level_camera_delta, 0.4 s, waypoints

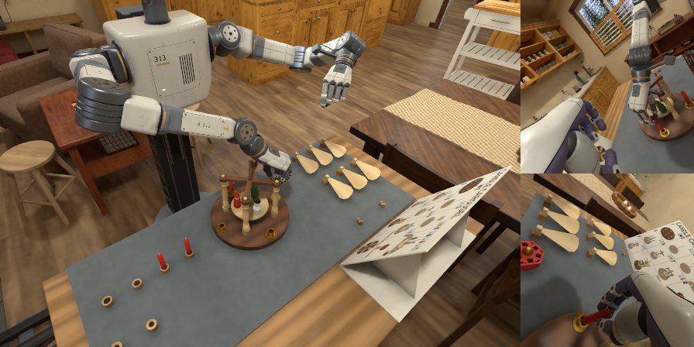R 63 632 658, 4 100 -7, 99 -3 13, 5, tips 14 36 124, 24 58 126, 7 54 125, -10 43 56, -22 42 51. L 206 456 796, -17 91 -37, 37 41 83, 18, tips 17 -24 107, 17 -70 108, 7 -44 74, -10 -40 66, -21 -39 59. Base. Camera 746, 1 68 74, 100 -2 0

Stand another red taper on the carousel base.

R499517500500500500495t500508498i499495499m500496498r500500501l500500500 L500500500500500500501t500500500i499500499m500500499r500500500l500500500
